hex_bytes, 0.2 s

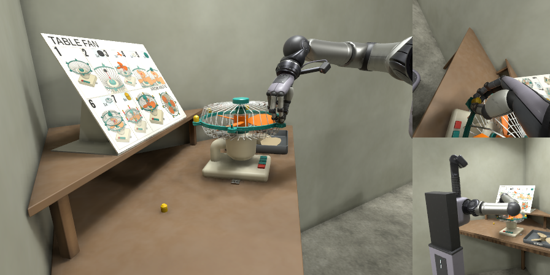R 195 146 679, 1 100 0, -69 1 -73, 7, tips 12 29 104, 19 48 105, 5 50 105, -9 37 47. Base. Camera 1096, -1 27 96, 100 4 0

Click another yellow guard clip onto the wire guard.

800805805800800800FFF7E474E83282087182F7F684B828800800800800800800
